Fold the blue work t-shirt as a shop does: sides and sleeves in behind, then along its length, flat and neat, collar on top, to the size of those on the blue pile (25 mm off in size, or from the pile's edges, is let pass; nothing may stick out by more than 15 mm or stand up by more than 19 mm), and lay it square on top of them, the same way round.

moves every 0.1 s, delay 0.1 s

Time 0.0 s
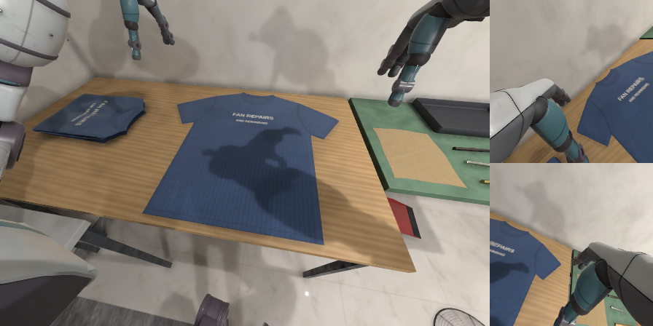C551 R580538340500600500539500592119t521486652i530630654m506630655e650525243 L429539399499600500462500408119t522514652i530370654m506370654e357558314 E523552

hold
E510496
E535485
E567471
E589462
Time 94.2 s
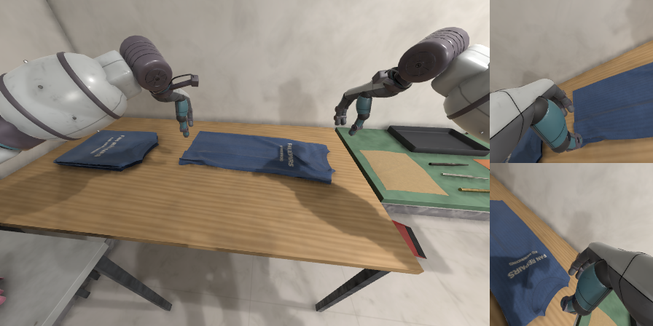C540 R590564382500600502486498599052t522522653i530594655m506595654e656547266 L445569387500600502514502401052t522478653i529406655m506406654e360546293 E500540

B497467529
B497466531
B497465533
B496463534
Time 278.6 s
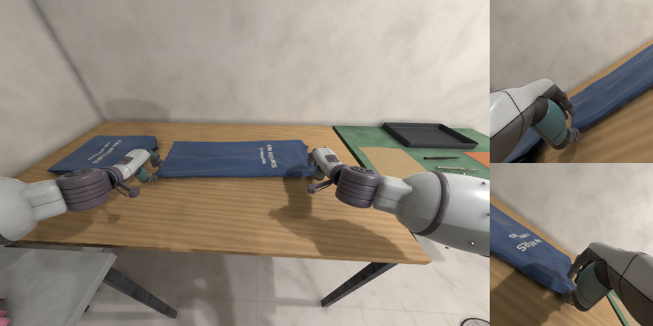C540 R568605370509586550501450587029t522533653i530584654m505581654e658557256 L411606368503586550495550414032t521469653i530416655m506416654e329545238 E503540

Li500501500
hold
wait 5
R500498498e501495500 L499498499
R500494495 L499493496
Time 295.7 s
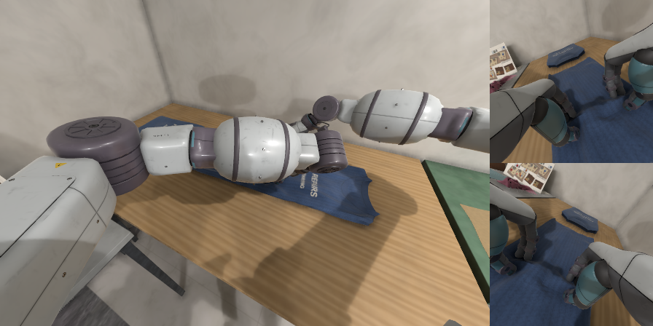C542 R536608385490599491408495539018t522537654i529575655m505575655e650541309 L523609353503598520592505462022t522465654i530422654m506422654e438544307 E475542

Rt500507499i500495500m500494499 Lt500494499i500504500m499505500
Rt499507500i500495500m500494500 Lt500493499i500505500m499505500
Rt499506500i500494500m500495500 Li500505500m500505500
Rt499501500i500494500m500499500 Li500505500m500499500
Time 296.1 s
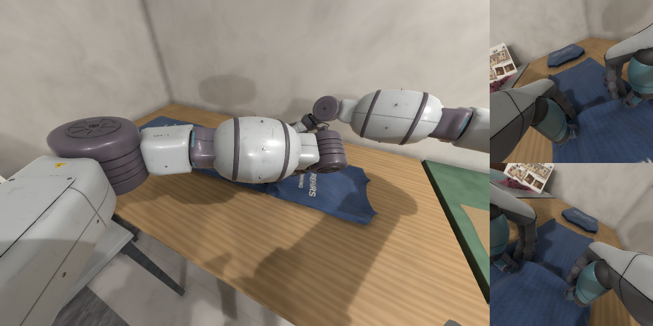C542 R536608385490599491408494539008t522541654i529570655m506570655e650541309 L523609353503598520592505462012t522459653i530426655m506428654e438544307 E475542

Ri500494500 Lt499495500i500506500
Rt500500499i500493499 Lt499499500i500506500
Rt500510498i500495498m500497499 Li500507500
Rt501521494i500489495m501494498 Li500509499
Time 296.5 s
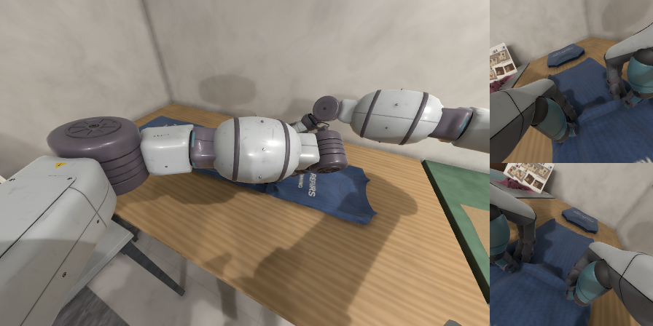C542 R536608385490599491408494539005t522541654i530564655m506569654e650541309 L523609353503598520592505462009t522458654i530430656m506427654e438544307 E475542

Rt503531489i499484492m501490496 Lt500491498i500507497m500501500
Rt503532487i499481491m501490496 Lt501480494i499513494m500504499
Ri499480491 Lt503470489i499517491m501508497
Lt503470488i499519491m501509497
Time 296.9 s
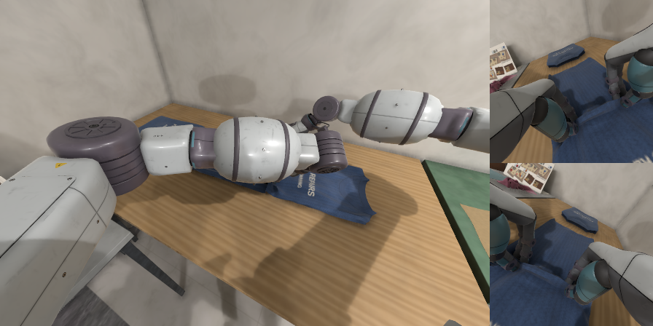C542 R536608385490599491408494539001t522544654i530565655m506568654e650541308 L523609353503598520592505462003t522454653i529434655m506428654e438544307 E475542

Rt502531487
Rm500490495
Rt502532487
L500502500i501521491
R499500501 L499499501
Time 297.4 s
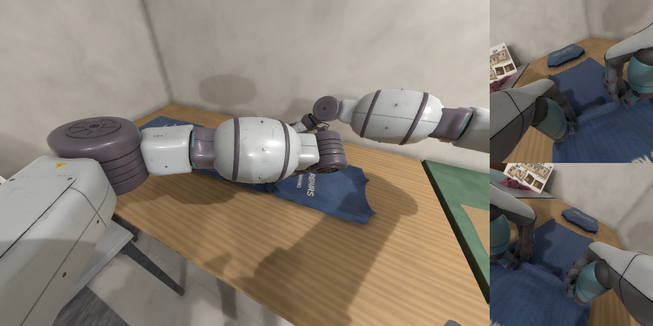C542 R536608385490599491408494539001t523544654i534564655m505567654e650541308 L523609353503598521592505462001t521453653i527433655m506430653e438544307 E475542

R498495501 L498495502
R496489502 L496489502m500506497
R495484502 L494483502
R492479503500500501500 L492479503501499501500e495485500
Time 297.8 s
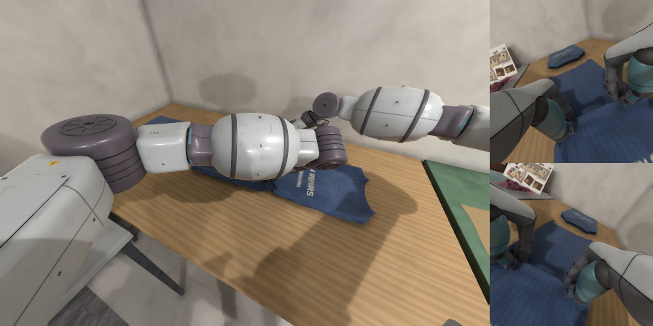C542 R535604385490599490408494539001t523545654i534564655m505567654e649540308 L522605353503598520592505462001t520453653i525433655m506431653e437543306 E475542

R490477505 L490478505e492480499
R489478506500501501500 L489478505500500501500e490480498
R488479506 L487478506e490482498
R486479506501500501500 L486479506500500501500e490484498
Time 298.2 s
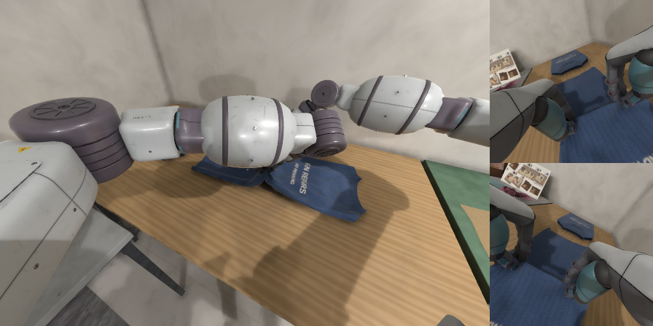C542 R530595387488599490409493540001t523545654i534564655m505567654e647539311 L517596355501598521592507462001t520453653i525432655m506431653e434535306 E475542

R485479506 L484480507e489485497
R484479507 L484480508501500501500e488485496
R482480508500501501500 L483481508e485487495
R481482509 L481482508500500501500e486486495
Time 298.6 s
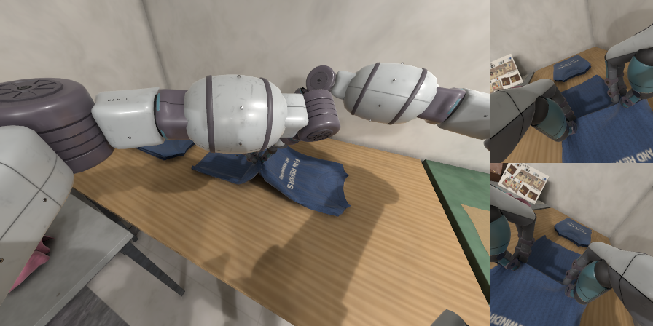C542 R524585390487599491409492540000t520546653i534563654m505567654e644539315 L510586358500598522592508463001t520453653i525432655m506431653e429528305 E475542

R481483509501501501500 L480483509e487477494
R482485508 L481485508500500501500e488471493
R484488507501500501500 L484487507501501501500e489475493
R488491505501500501500 L488491505e494482495
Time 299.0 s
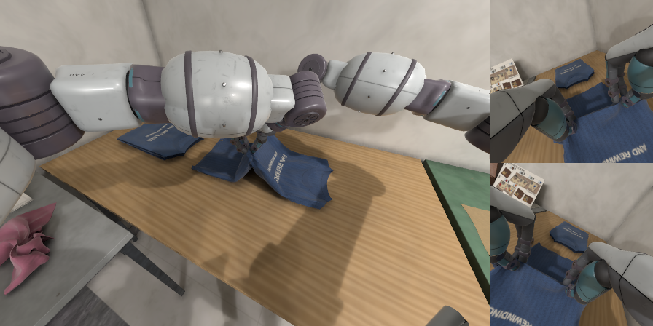C542 R516578393486599492409491541000t520546653i534562654m505567654e638537321 L502579361499598522592509462001t520453653i525432655m506431653e423519302 E475542

R492494504 L491494504e496485496
R496497502e498497502 L495497502
hold
hold
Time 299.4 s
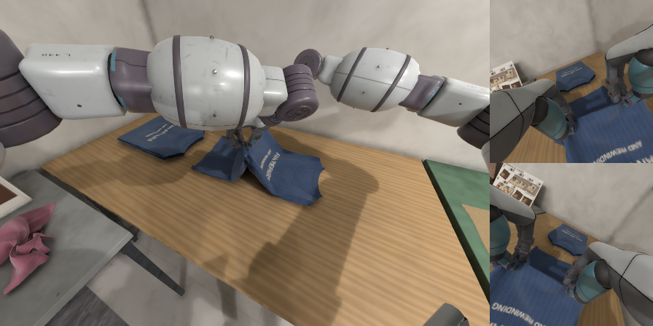C542 R512576395485599492409490541000t520546653i534562654m505567654e635537324 L499577363499597522592510462001t520453653i525432655m506431653e420512300 E475542

hold
hold
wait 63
R498496501 L498496501500500501500e501493498
R494491503500501501500 L494491502e500482496
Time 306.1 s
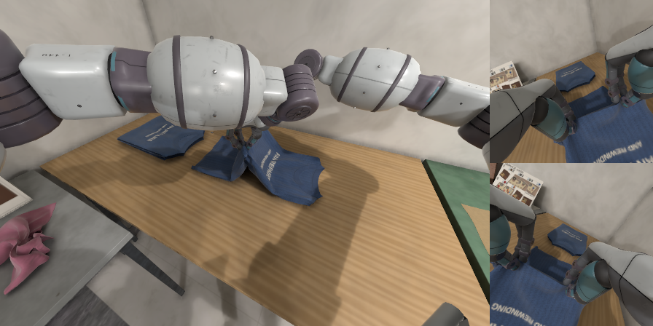C542 R513576395485599493409489541000t520546653i534562654m505567654e635536324 L499577363499597522592510462001t520453653i525432655m506431653e420512300 E475542

R490486504 L490485504501500501500e498474493
R487482505501500501500 L486482505501500501500e498466490
R483479507501500502500 L483479507500500502500e497465488
R481477508501501502500 L480477509500500502500e493472488
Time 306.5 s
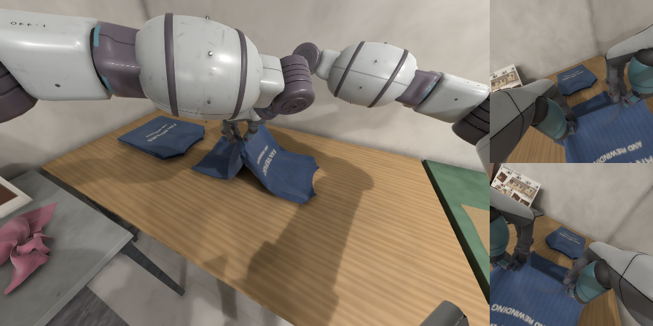C542 R509571397484598493410488541000t520546653i534562654m505567654e632535326 L495572365497597523592512462001t520453653i525432655m506431653e420502297 E475542

R479479509501501501500 L478479509501500502500e488483489
R477481510501501501500 L476481510e486489490
R475486510501501502500 L475486511e485494491
R475488511 L475488511500501501500e485495491
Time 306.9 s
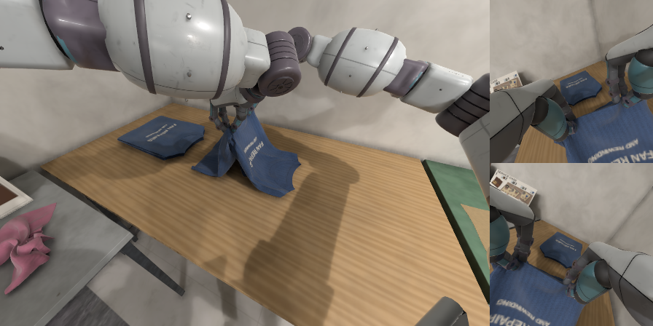C542 R500562400482598494411486542000t520546653i534562654m505567654e625533332 L485563369494597524591515462001t520453652i525432655m506431653e415493292 E475542

R475491511501501501500 L474490511501501501500e484495490
R474492511 L473491512501501501500e484495490
R473493512501501501500 L471493513e484498491
R472493512501501501500 L471494513e484499491
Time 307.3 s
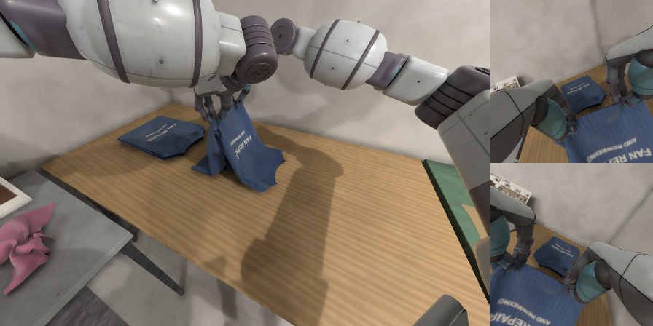C542 R488557405480598495411484543000t520546653i534562654m505567654e616531338 L474558374494597525591516461001t520453652i525432655m506431653e408491288 E475542

R475496511 L474496511501501501500
R478497510501501500500 L477497510
R484499507 L483499507
R489499505 L489499505
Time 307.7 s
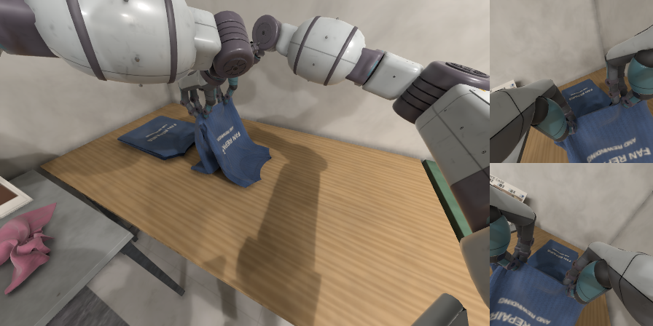C542 R477555410479598496412483544000t520546653i534562654m505567654e606530343 L462556379493596525590517460001t520453652i525432655m506431653e402491285 E475542

R495499503500501501500 L494499503
hold
hold
hold
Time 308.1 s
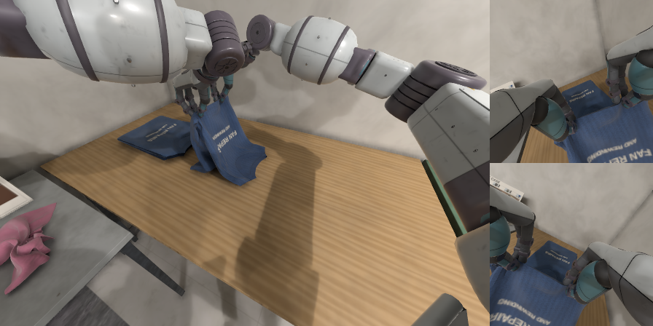C542 R474555412478598496412482545000t520546653i534562654m505567654e603530344 L459556380493596525590517460001t520453652i525432655m506431653e400492284 E475542

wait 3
R500500500
hold
L501500499
R502500499 L502500499 B501501500
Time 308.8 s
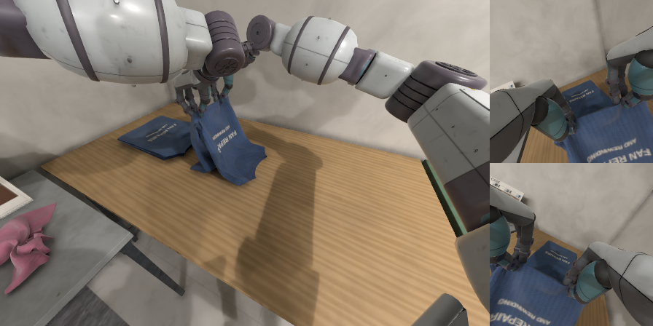C542 R474555412478598496413482545000t520546653i534562654m505567654e603530344 L459556380493596526590517460001t520453652i525432655m506431653e400492284 E475542

R503500499 L503500499 B502501501
R504500499 L504500499 B503502501
R506500498 L505500498 B503502501
R508500497 L506500497500501500500 B504503502
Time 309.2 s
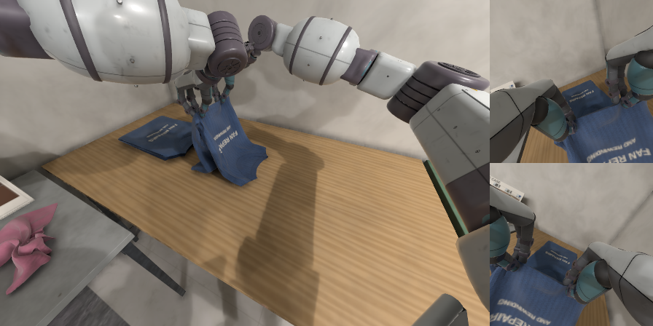C542 R476555411478598496413482545000t520546653i534562654m505567654e604531344 L461556380493596526590517460001t520453652i525432655m506431653e401492284 E475542

R509499496 L508500496 B506503503
R509499496500501499500 L509500496e505496501 B507504502
R510501497 L510500497 B507504502
R512501496 L511500496499501500500 B508504503
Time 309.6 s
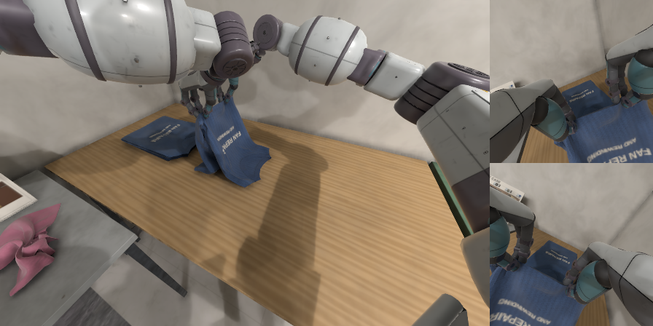C542 R480555409479598496413483546000t520546653i534562654m505567654e608530342 L464556378493596526590517460001t520453652i525432655m506431653e403491285 E475542

R514499495 L513500495 B509505504
R515499495500501500500 L514500495 B509506504
R515500494e516498491 L514500495 B510506504
R516500493e517497490 L515499494500501500500 B511506504
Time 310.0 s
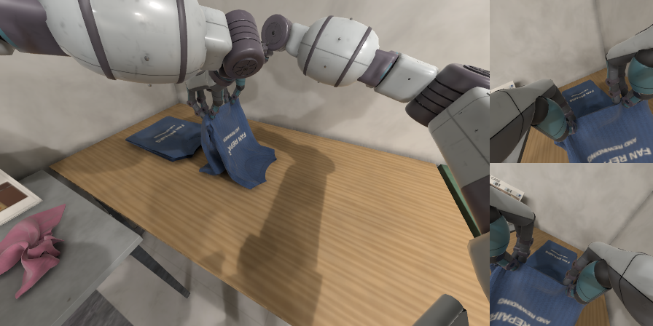C542 R486555407479598497413483547000t520546653i534562654m505567654e614531339 L470556376493597525589517459001t520453652i525432655m506431653e406491286 E475542

R518499493500501500500 L517500493 B512506505
R519501493 L518501493500501500500 B512507505
R519500493499501500500 L518500493 B512508505
R519500492 L518500492500501500500e511497504 B513508505
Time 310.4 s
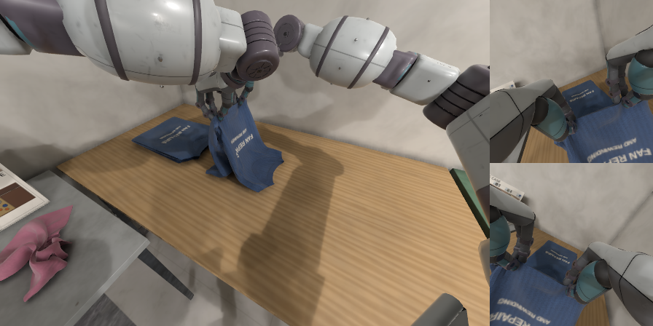C542 R494555404479598497414483548000t520546653i534562654m505567654e621531334 L477556373493596526589517457001t520453652i525432655m506431653e410490288 E475542

R520499491500501500500 L519500491e511495503 B514508505
R521500491500501500500 L520499492499501500500 B514508506
R522500491 L520499492499502500500 B514508506
R522500491500501500500 L520500491 B514508506
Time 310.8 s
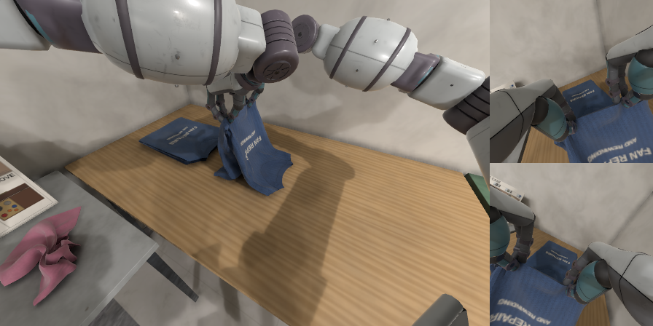C542 R503555400478598497415482549000t520546653i534562654m505567654e629531329 L486556370494597525588517456001t520453652i525432655m506431653e415489290 E475542

R522499491 L520500491500501500500 B515508506
R522499490500501500500 L521500491500501500500 B515508506
R522500491499501500500 L521500491500501500500e514497504 B515509506
R522501490499501500500 L521500490500501500500e514497504 B515509506
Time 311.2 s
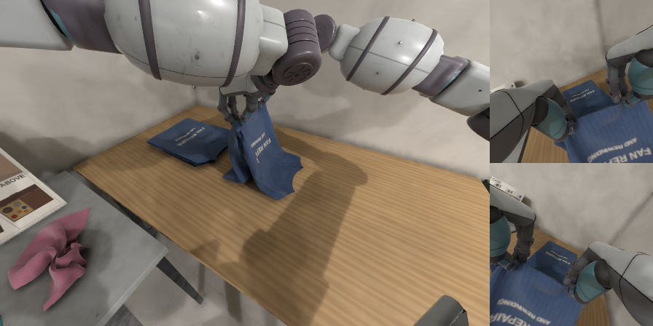C542 R512555396478598498416482551000t520546653i534562654m505567654e637532322 L495556366494596526587517454001t520453652i525432655m506431653e421489292 E475542

R521500489 L521499490500501500500e514497504 B515509506
R522499490500501499500 L520500491500501500500e514498504 B514508505
R522500491 L520500491499501500500 B514508505
R522500490500501500500 L520500490499501500500 B514508506
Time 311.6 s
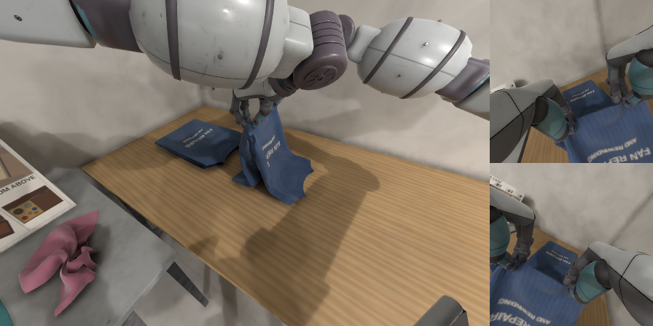C542 R522555392479598498416483552000t520546653i534562654m505567654e644532315 L504556362495596526587517453001t520453652i525432655m506431653e427488294 E475542

R521500490 L519500491500501500500 B514508506
R519499490499501500500 L519500491500501500500 B514508506
R519499491499502500500 L519499491500501500500 B514508505
R519500491 L518500491500501500500e513497502 B513508505
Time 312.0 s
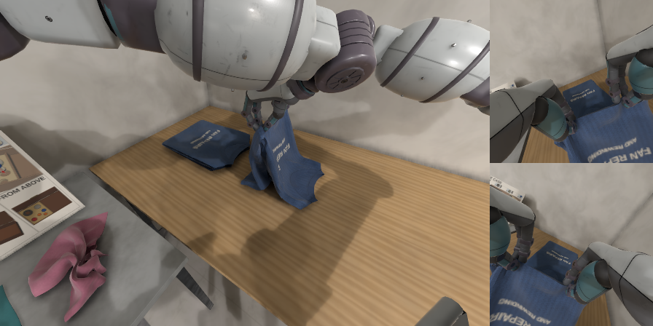C542 R531555387478598498417483553000t520546653i534562654m505567654e651533307 L513556358495597526586517452001t520453652i525432655m506431653e433489296 E475542

R519500491 L516500492500501500500 B512507505
R517499491500501500500 L516499491500501500500 B511507505
R516499492 L516500492 B511506504
R515500492 L515500493500501500500 B511506504
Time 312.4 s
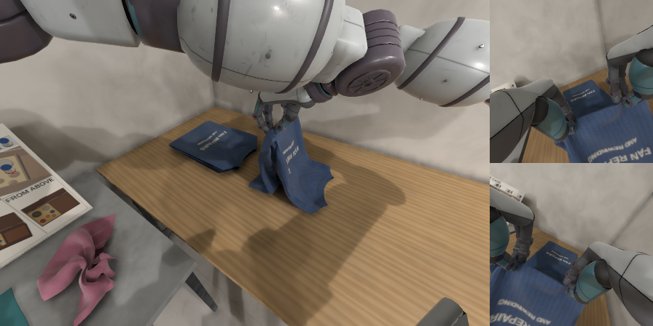C542 R538555384478598499418483555000t520546653i534562654m505567654e656533300 L520556354496596526585517450001t520453652i525432655m506431653e438488297 E475542

R515500493 L514500493 B510506504
R514500494500501500500 L512500493500501500500 B509506504
R512499493 L511500494 B509505503
R511499493 L510500494 B508504503
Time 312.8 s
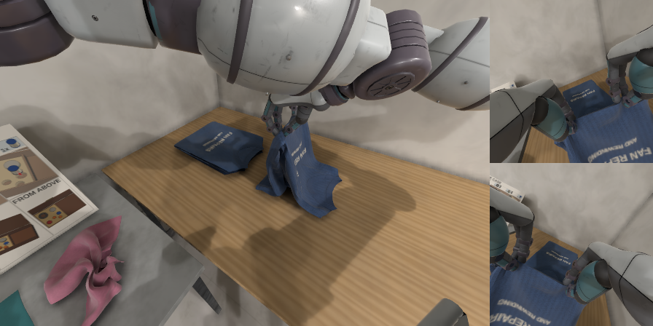C542 R545555381478598499419482556000t520546653i534562654m505567654e660533294 L526556351496596526584517449001t520453652i525432655m506431653e443488298 E475542

R510500495 L509500495499501500500e507498500 B507504503
R509501496 L508500496e507496499 B506503503
R507500496500501500500 L507499496 B505503502
R506499497 L506500496 B504502501
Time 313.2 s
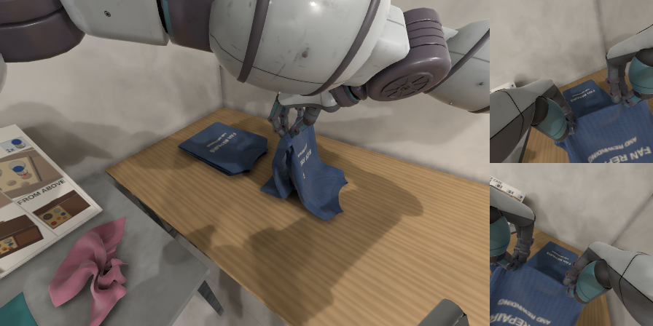C542 R549555378478598499419482556000t520546653i534562654m505567654e662532290 L530556349496597526584517448001t520453652i525432655m506431653e446487298 E475542

R505499498 L505500497 B503502501
R504500499 L503500499 B502501501
R502500499 L501500499 B501501501
R501500499
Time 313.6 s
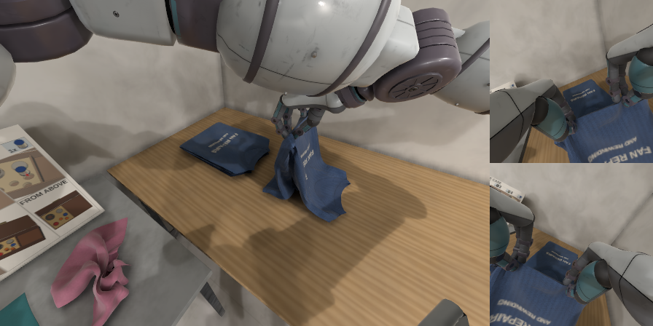C542 R551555377478598499419482556000t520546653i534562654m505567654e663532288 L531556348496597526584517448001t520453652i525432655m506431653e448488298 E475542

hold
hold
hold
hold
hold
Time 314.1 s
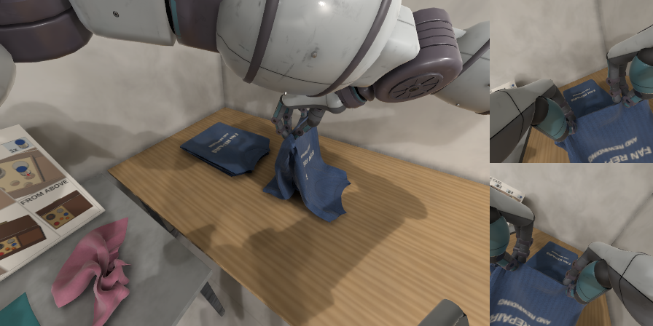C542 R551555377478598499419482556000t520546653i534562654m505567654e663532288 L531556348496597526584517448001t520453652i525432655m506431653e448488299 E475542

E502501
E511504
E521508
E522509
hold
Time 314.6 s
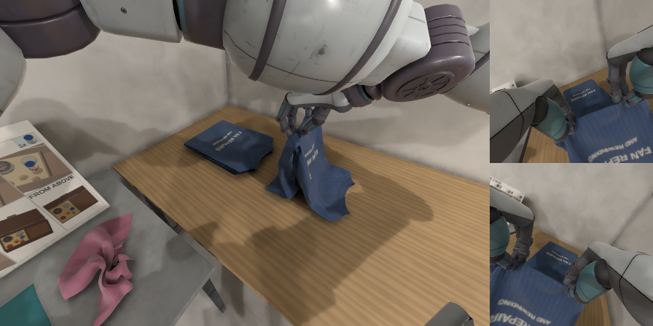C542 R556555375478598500422482559000t520546653i534562654m505567654e665532282 L536556347497597526582517445001t520453652i525432655m506431653e450487301 E477543

hold
hold
hold
hold
hold
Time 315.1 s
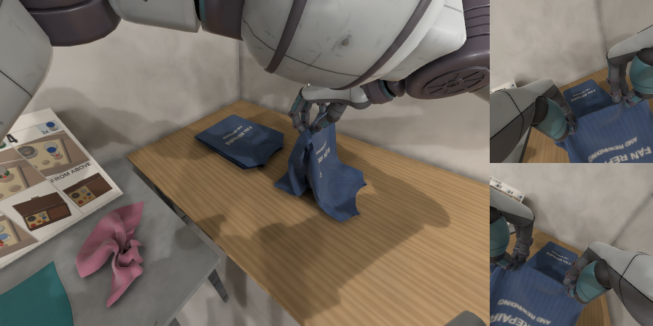C544 R564554373478598501425482563000t520546653i534562654m505567654e667532273 L542555345499597526579517441001t520453652i525432655m506431653e454487303 E480544

hold
R496498503 L496498503
R492496506 L492495506
R487493511 L487492511
R483491515 L483491515501501500500
R479490517500501499500 L478490518
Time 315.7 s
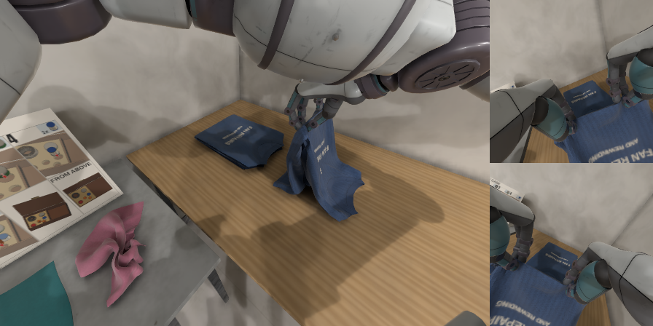C544 R560552375478598501425482563000t520546653i534562654m505567654e665532278 L539553348499597526579517441001t520453652i525432655m506431653e451486303 E480544

R476490519 L476491519e477496496
R476493520 L475493520e477495495
R476496520 L476495521e479498496
R476498520 L476497521e478501497
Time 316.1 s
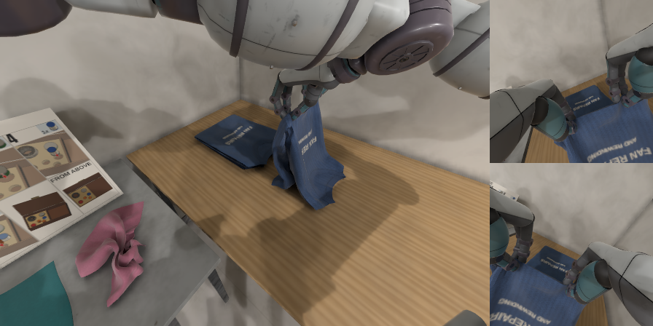C544 R551549383479598501425483564000t520546653i534562654m505567654e659532290 L529550356499596526578517440001t520453652i525432655m506431653e442485301 E480544

R475499521 L475498521e479501497
R474499521 L475499521500501500500e480502497
R475499520 L475500520e480501496
R477499519 L477500518
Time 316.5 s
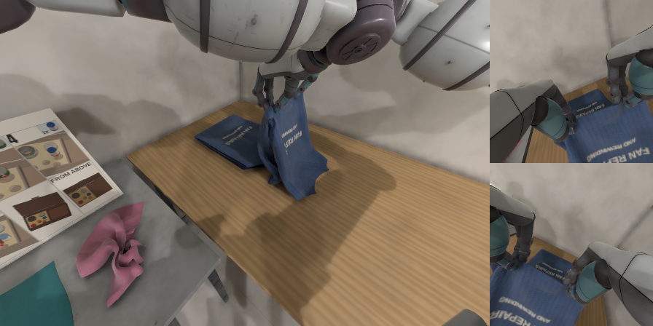C544 R540548392479598500425483564000t520546653i534562654m505567654e651532302 L518549366499597526578517440001t520453652i525432655m506431653e433485300 E480544

R480499516 L480499516
R485500512 L485499513
R490500509 L490499509
L495500504
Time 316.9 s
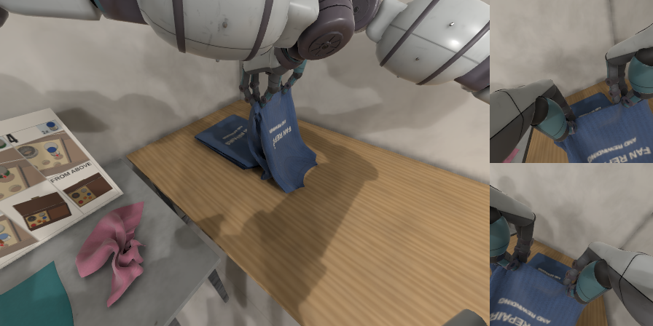C544 R531548399479598500425483564000t520546653i534562654m505567654e644532311 L509549373499597526578517440001t520453652i525432655m506431653e427486299 E480544

hold
hold
hold
R499500500
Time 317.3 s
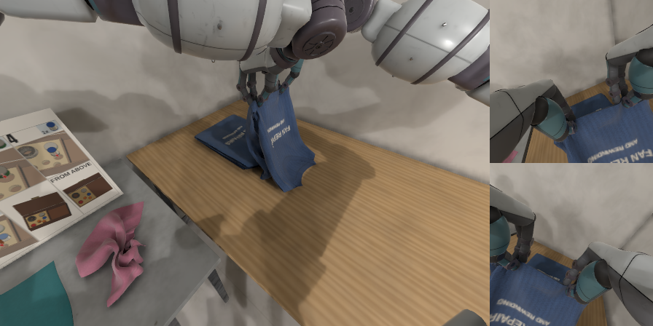C544 R530548401479598501425483564000t520546653i534562654m505567654e643532312 L508549374499596526578517440001t520453652i525432655m506431653e425487299 E480544

hold
hold
hold
hold
R497500504 L496499503
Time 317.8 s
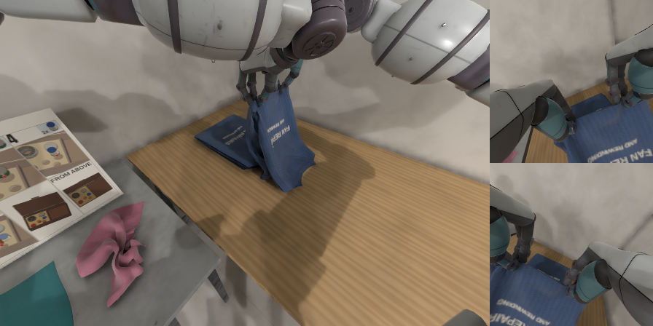C544 R530548401479598501425483564000t520546653i534562654m505567654e643532312 L508549374499596526578517440001t520453652i525432655m506431653e425487299 E480544

R492500508 L491500508
R485501513e488496512 L486501513e492501498
R481502517 L481502517500500499500e489501497
R478503520 L478503520500500499500e486504497
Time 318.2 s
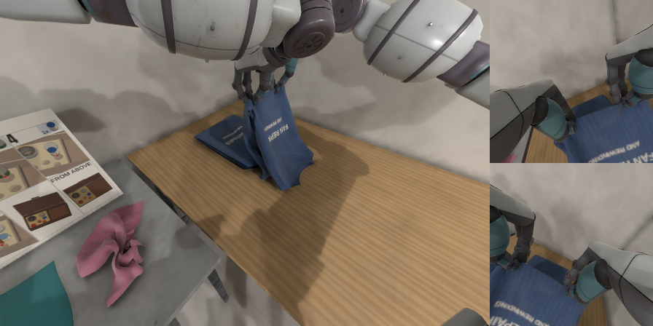C544 R526548405479598501425483564000t520546653i534562654m505567654e640531315 L503549378499597526578517440001t520453652i525432655m506431653e423487299 E480544

R475506522 L475505522e486507498
R474507523500500499500 L474507523500500499500e485508498
R475507522 L474507523e486510499
R476509521500500499500 L476509521499500499500e487510499
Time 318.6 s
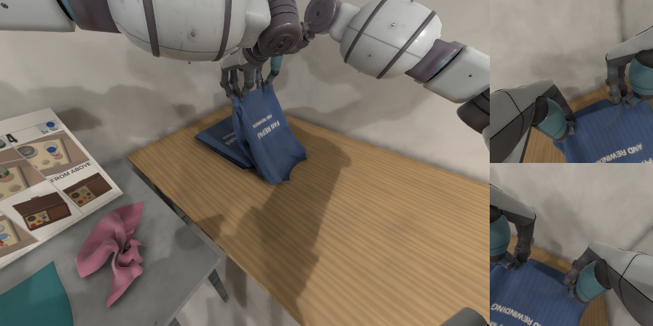C544 R515550414479598500425484564000t520546653i534562654m505567654e629531324 L493551387500597525578516440001t520453652i525432655m506431653e418490298 E480544

R477512520499501499500 L477511520e488510499
R477514520499501499500 L477513520500501499500e487511499
R477517520500500498500 L477517520499501498500e488513500
R477520519500500498500 L477521519499500498500
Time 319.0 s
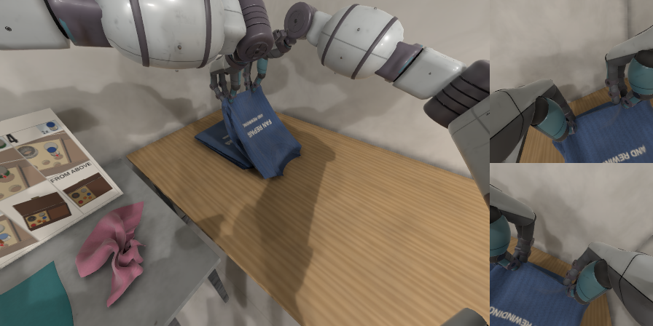C544 R505556423481598498425487565000t520546653i534562654m505567654e617532332 L482557396502597524578513439001t520453652i525432655m506431653e412495298 E480544

R478522518499500498500 L478523518499500498500
R482522516499500498500 L482522516499501498500
R485519513 L485518513
R489515509500500499500 L489515509500500499500
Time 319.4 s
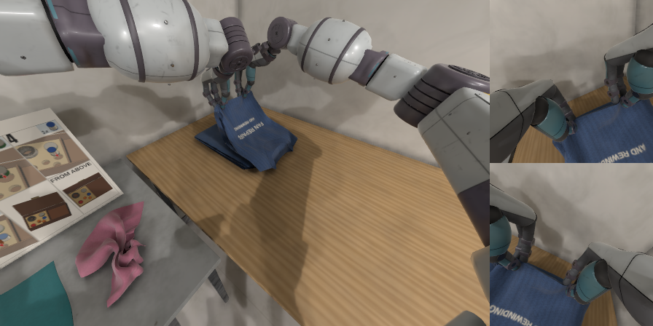C544 R496566430484599496424490565000t520546653i534562654m505567654e606534338 L474567404505598521578510438001t520453653i525432655m506431653e408502298 E480544

R493510506 L493510506500500499500e497505500
R497505503 L496505502e498500499
hold
hold
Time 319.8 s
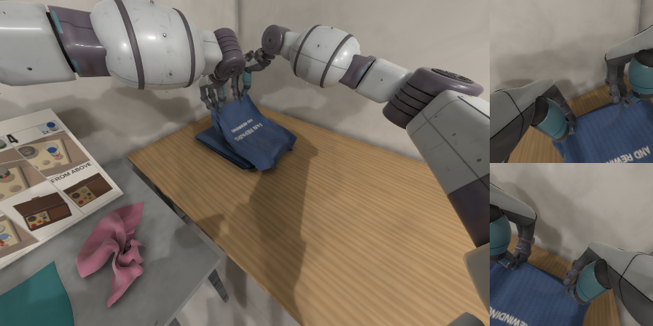C544 R493570433485599496424491564000t520546653i534562654m505567654e601536340 L471571406506598521578509438001t520453653i525432655m506431653e407505298 E480544

hold
hold
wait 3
R497503502 L498503502
R495507504499500499500 L495508505499500499500
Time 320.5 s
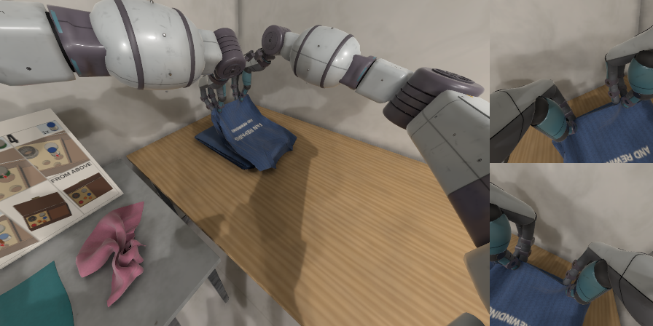C544 R493570433485599496424491564000t520546653i534562654m505567654e601536340 L471571406506598521578509438001t520453653i525432655m506431653e407505298 E480544

R492513507 L492514507
R489518509499499498500 L489517509499500498500
R487520510498499498500e479502508 L487520510499501498500
R486520511498500497500 L486521511498501497500e496512501
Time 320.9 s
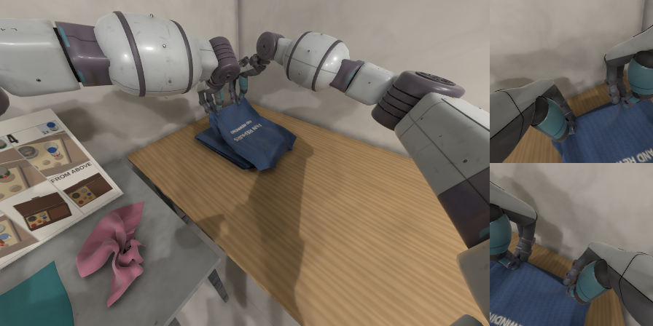C544 R489576436487599494423494564000t520546653i534562654m505567654e596538342 L467577409508598519578506438000t520453653i525432655m506431653e406509299 E480544

R486520511498500497500 L486520511498501497500
R486521511498499497500 L486519512498501497500
R487521512498499496500 L486522511497501496500
R486520511497500496500 L486521511497501496500
